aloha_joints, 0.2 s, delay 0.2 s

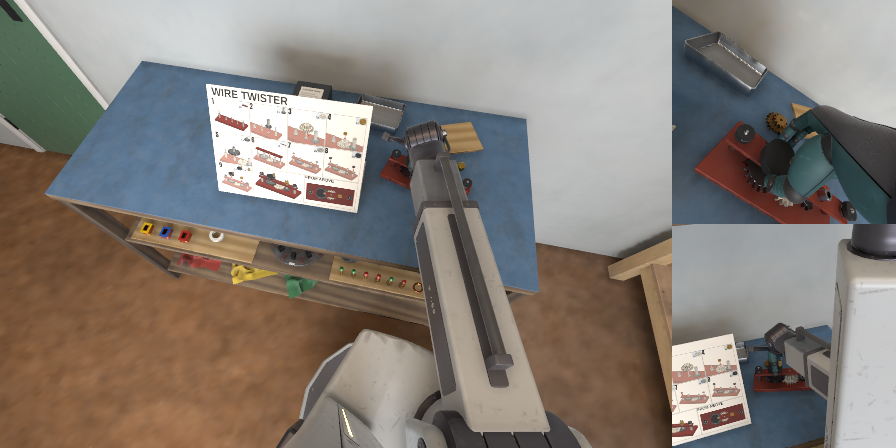R joints -35 82 91 -22 -51 38, 623 349 919, 0 0 -100, 99 10 0, 46, tips 15 15 122, 24 75 123, 6 76 123, -8 29 64, -17 30 57. Torso joints 703. Base. Head 34 63. Camera 6 208 1662, 37 26 -89, 57 -82 0
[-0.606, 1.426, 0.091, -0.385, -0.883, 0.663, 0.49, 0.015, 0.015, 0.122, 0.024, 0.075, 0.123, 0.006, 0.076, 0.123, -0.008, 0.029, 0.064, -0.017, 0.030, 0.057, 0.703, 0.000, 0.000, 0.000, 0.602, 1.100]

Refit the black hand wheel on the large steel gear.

[-0.606, 1.433, 0.090, -0.384, -0.888, 0.661, 0.33, 0.017, 0.038, 0.117, 0.023, 0.063, 0.121, 0.006, 0.064, 0.120, -0.008, 0.029, 0.063, -0.016, 0.031, 0.057, 0.703, 0.000, 0.000, 0.000, 0.601, 1.100]
